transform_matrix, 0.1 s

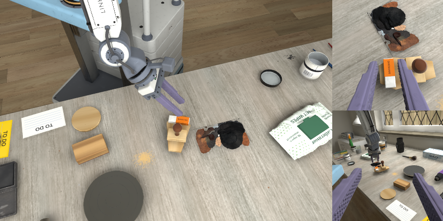R 613 -6 324, -12 99 -10, 97 10 -21, 80. L 426 590 106, -20 57 -80, 94 33 0, 31. Camera 788 749 690, -48 -26 -84, -47 88 -1
right matrix: 0.194 0.973 -0.122 0.613 0.119 0.100 0.988 -0.006 0.974 -0.206 -0.096 0.324; gripper: 0.080
left matrix: -0.261 0.945 -0.199 0.426 0.754 0.328 0.569 0.590 0.602 -0.001 -0.798 0.106; gripper: 0.031

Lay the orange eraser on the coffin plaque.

right matrix: 0.194 0.974 -0.122 0.613 0.119 0.100 0.988 -0.006 0.974 -0.206 -0.096 0.324
left matrix: -0.261 0.945 -0.199 0.434 0.755 0.328 0.567 0.568 0.601 -0.002 -0.799 0.150
